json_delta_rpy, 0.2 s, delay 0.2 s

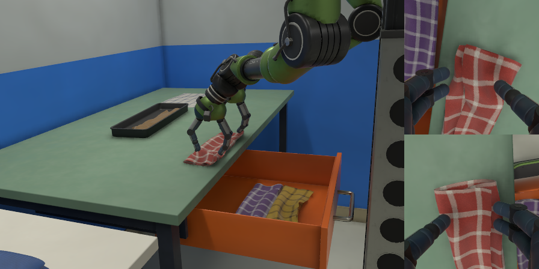R 389 -218 842, 8 -1 -100, -99 7 -8, 52, tips 0 -35 146, 12 34 147, -12 34 147. L 372 23 844, 7 1 -100, 98 17 7, 54, tips 0 36 145, 12 -35 147, -12 -35 146. Base. Camera -48 1023 1204, 39 -88 -28, -92 -39 -5

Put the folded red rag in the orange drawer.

{"right": {"position": {"x": -0.5, "y": -0.3, "z": 0.5}}, "left": {"position": {"x": -0.5, "y": -0.4, "z": 0.6}}}
